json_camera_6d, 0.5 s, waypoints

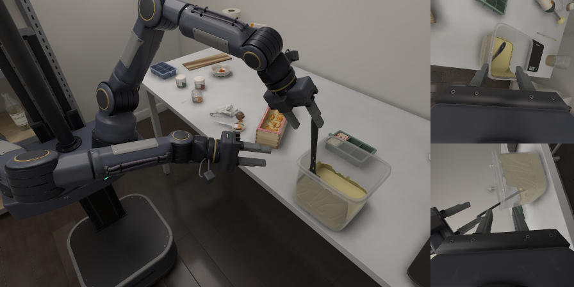R 130 34 680, 99 11 7, -13 72 68, 40. L 231 -52 643, 59 66 46, 61 0 -79, 57. Camera 654, -3 -75 -66
{"right": {"position": [0.130, 0.034, 0.680], "rotation": [-0.023, 0.680, -0.732, -0.129, 0.725, 0.677], "gripper": 0.040}, "left": {"position": [0.231, -0.052, 0.643], "rotation": [0.527, -0.748, 0.405, 0.611, 0.002, -0.792], "gripper": 0.057}}

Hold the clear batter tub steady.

{"right": {"position": [0.173, 0.036, 0.687], "rotation": [-0.018, 0.680, -0.733, -0.127, 0.726, 0.676], "gripper": 0.040}, "left": {"position": [0.232, -0.093, 0.654], "rotation": [0.763, -0.646, -0.008, 0.262, 0.321, -0.910], "gripper": 0.060}}
